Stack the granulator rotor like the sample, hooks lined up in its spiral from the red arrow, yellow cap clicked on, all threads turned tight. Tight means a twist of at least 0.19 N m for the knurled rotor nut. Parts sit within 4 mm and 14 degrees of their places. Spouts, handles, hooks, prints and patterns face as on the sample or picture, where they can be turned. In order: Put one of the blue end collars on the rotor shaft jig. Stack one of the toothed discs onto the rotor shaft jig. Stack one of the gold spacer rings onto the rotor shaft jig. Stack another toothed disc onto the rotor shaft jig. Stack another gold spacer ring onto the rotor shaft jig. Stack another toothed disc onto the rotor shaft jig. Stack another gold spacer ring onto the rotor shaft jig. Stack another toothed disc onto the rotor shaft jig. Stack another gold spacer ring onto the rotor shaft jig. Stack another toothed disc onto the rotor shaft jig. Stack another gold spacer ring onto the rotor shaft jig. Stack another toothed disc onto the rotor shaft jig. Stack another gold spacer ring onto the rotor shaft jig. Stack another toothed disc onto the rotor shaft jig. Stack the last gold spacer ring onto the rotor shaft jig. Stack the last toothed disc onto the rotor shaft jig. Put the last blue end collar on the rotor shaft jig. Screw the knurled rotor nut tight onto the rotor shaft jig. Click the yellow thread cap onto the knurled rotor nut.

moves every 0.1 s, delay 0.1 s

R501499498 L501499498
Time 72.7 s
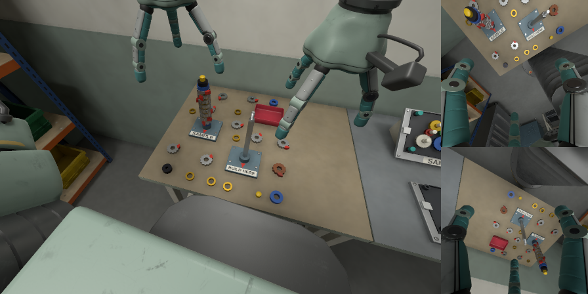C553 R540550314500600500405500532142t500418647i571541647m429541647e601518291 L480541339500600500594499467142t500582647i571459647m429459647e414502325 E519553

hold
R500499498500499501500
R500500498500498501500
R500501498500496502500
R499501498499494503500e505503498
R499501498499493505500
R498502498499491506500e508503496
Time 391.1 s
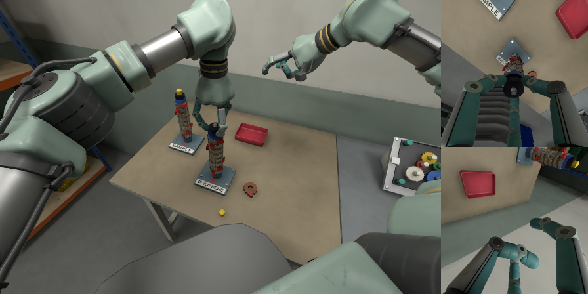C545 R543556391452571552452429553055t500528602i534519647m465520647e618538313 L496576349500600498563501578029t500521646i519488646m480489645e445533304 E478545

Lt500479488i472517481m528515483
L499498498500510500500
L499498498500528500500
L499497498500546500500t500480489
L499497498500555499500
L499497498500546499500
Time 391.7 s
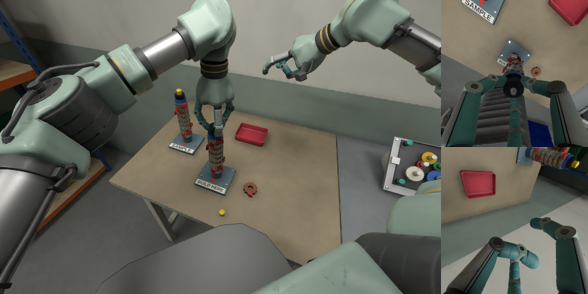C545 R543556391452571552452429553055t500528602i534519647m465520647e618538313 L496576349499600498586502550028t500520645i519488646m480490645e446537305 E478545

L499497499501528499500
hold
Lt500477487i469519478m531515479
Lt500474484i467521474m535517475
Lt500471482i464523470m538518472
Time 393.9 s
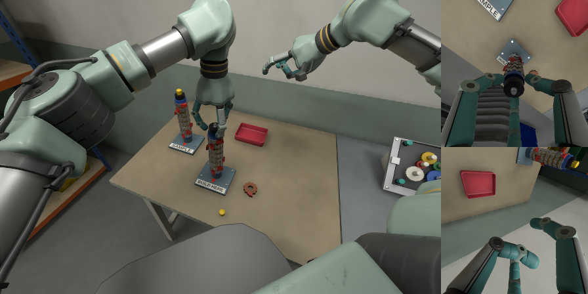C545 R543556391452571552452429553055t500528602i534519647m465520647e618538313 L496576349500600498565502576042t500529647i525485647m475485647e445533304 E478545

hold
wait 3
L500499497
hold
hold
hold
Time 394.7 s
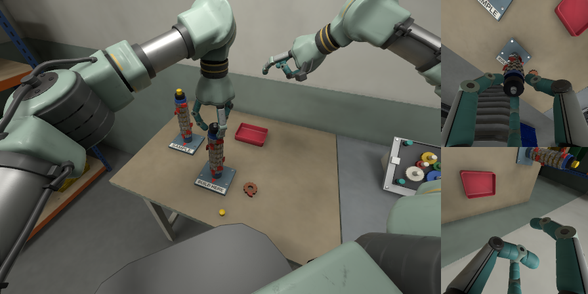C545 R543556391452571552452429553055t500528602i534519647m465520647e618538313 L496576349500600498566502575043t500529647i525485647m474485647e445533304 E478545

Lt500496500i496502500m504502500
Lt500495500i496503500
Lt500495500i496503500m504502500
Lt500495500i495503500m505502500
Lt500496500i499500500m504502500
Lt500495498i493504497m506503497
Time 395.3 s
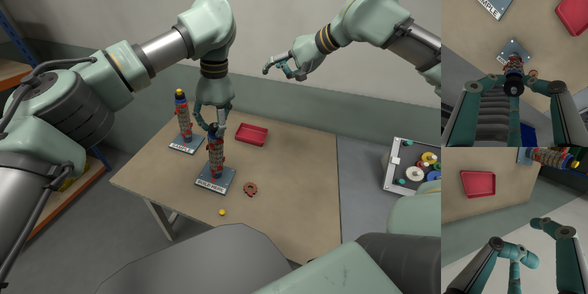C545 R543556391452571552452429553055t500528602i534519647m465520647e618538313 L496576349500600498566502575032t500523647i521487647m479488647e445533304 E478545

Lt500486493i481511489m518511490
Lt500481490i474515484m524514485
L499498498501503500500i476514486m522513487
L499497498500519500500t500482491i476515485m523514486
L499497498500537499500t500481490i475516484m524514485
L500497498500551499500m525514485
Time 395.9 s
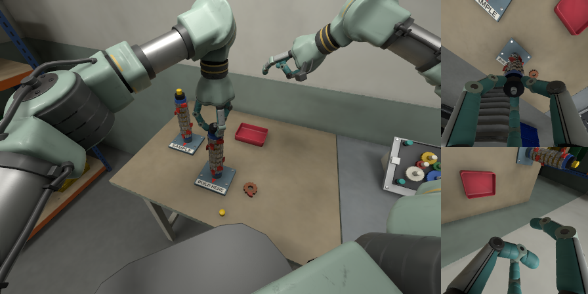C545 R543556391452571552452429553055t500528602i534519647m465520647e618538313 L496576349499600498574502567028t500521646i519488646m480489646e445535304 E478545

L500497498500553499500
L500497498500538500500
L500497499500519500500t500478488i472519481m528516481
Lt500475486i470521478m532518478
Lt500473484i467523475m534519475
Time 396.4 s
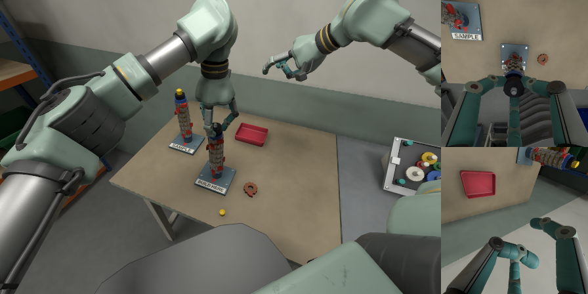C545 R543556391452571552452429553055t500528602i534519647m465520647e618538313 L496576349499600498599501516028t500520646i518487646m480489646e447539305 E478545

hold
Lt500479489i475518483m527515483
Lt500493497i491507496m510506496
Lt500501500i501500500m499500500
Lt500502500i502499500m499499500
Lt500503500i502499500m498499500
L499498498t500504500i503499500m498498500
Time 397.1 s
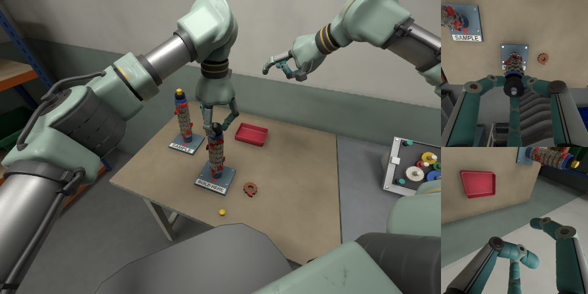C545 R543556391452571552452429553055t500528602i534519647m465520647e618538313 L496576349499600498599501516033t500523646i520486646m478487647e447539305 E478545

Lt500505501i504499500m497498500
Li504500500
Lt500503500
Lt500502500
L499499498500498500500
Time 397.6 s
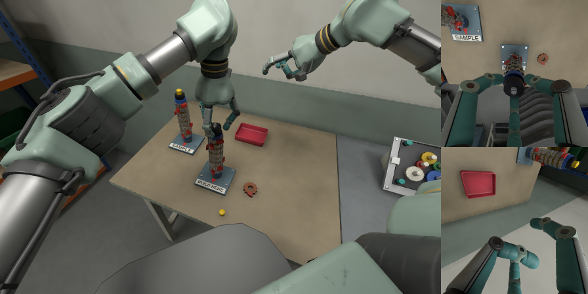C545 R543556391452571552452429553055t500528602i534519647m465520647e618538313 L496576349499600498599501516043t500529646i525485646m474485647e447539305 E478545

L499499498500485500500
L499499498501470500500
L499498498501459501500
L499498498501455501500
L500498498500454500500
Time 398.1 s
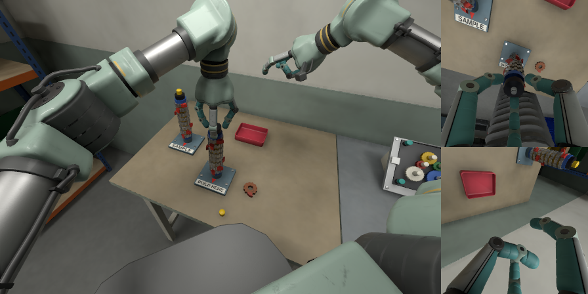C545 R543556391452571552452429553055t500528602i534519647m465520647e618538313 L496576349499600499583502556043t500529647i525485646m474485647e446535304 E478545

L499499499500457500500
L499499499500470500500
hold
hold
hold
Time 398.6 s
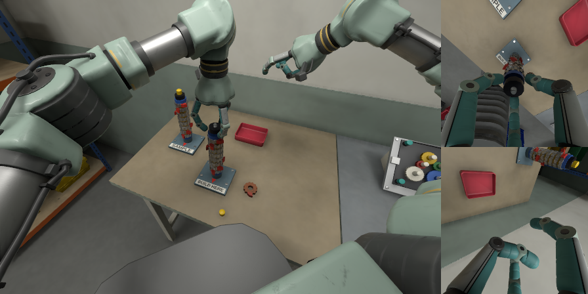C545 R543556391452571552452429553055t500528602i534519647m465520647e618538313 L496576349499600498554502584043t500529647i525485646m474485647e445531304 E478545

L500498498500500500500
hold
hold
L499499498t500496500i497502500m504502500
Lt500495500i496503500m504503500
Lt500495500m504503500
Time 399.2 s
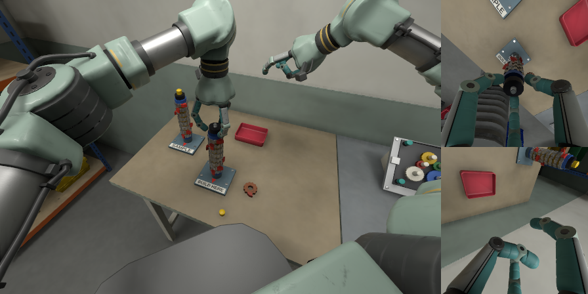C545 R543556391452571552452429553055t500528602i534519647m465520647e618538313 L496576349499600498554502584037t500526647i523487646m477486647e445531304 E478545

Lt500495500i496502500m505503500
Lt500495500i498501500m505503500
Lt500497499i495503498m506503498
Lt500486493i481511490m519511489
Lt500477487i469518480m530517479
L499498498500503500500t500477486i469518479m531517478
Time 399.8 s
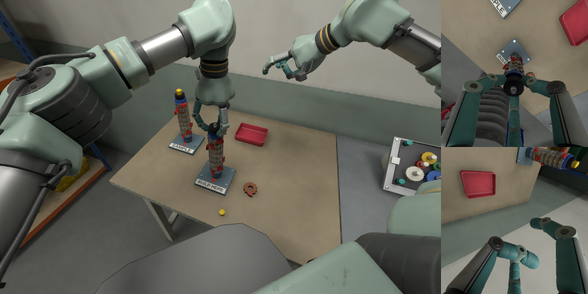C545 R543556391452571552452429553055t500528602i534519647m465520647e618538313 L496576349499600498554502584029t500521646i520488646m480489646e445531304 E478545

L499498498500519499500t500477486i469518478m531518478
L499498498500538499500t500476486i468519477m532518477
L499498498500552499500t500474485i466520475m535519474
L500497498501553499500t500472483i465522472m537520471
L499497498501538499500
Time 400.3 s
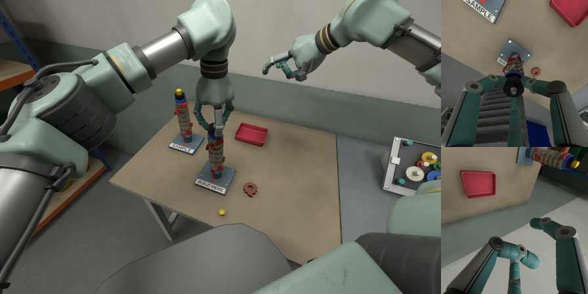C545 R543556391452571552452429553055t500528602i534519647m465520647e618538313 L496576349500600498585502552028t500520645i519488646m480489646e446536304 E478545

hold
hold
hold
hold
Lt500485493i480513489m521511489
L499497499500500500500t500501500i499500500m501500500
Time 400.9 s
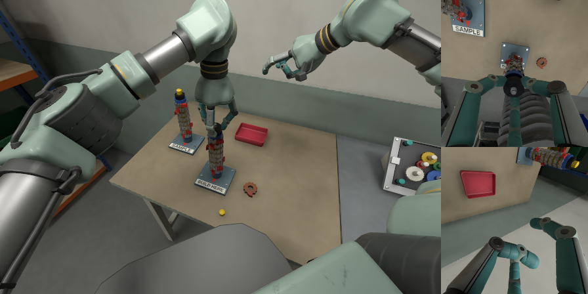C545 R543556391452571552452429553055t500528602i534519647m465520647e618538313 L496576349500600499596501529028t500520645i519488646m480489646e446538305 E478545

Lt500501500i501499500m499499500
Lt500502500i502499500m498499500
Lt500503499i503499499m498499499
Li503499500
Lt500502500i502499500m498499500
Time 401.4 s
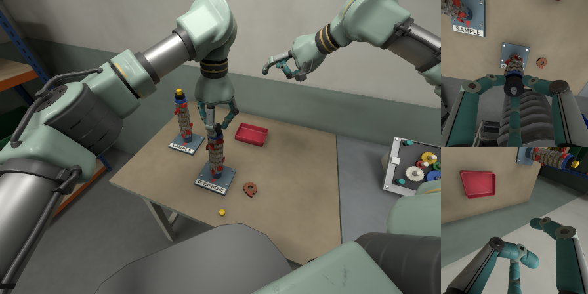C545 R543556391452571552452429553055t500528602i534519647m465520647e618538313 L496576349500600498596501529036t500525645i523486646m476488646e446538305 E478545

Lm499499500
L500499498500490500500t500502501m499499500
L500499498500472500500t500502501i501500500m499499500
L499499498500456501500t500503501i501499501
L499498498500448501500i502499501
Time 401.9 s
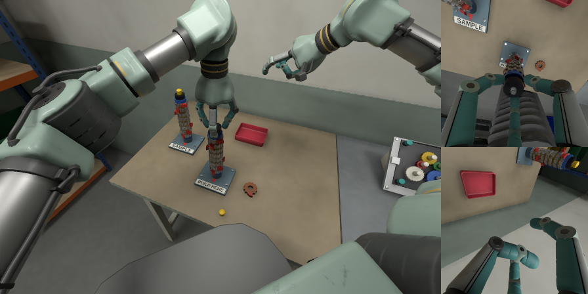C545 R543556391452571552452429553055t500528602i534519647m465520647e618538313 L496576349500600498584501554040t500528646i524486646m475486646e446535304 E478545

L499498498501456501500m500499500
L500498498501474500500
hold
hold
L499499498500500500500
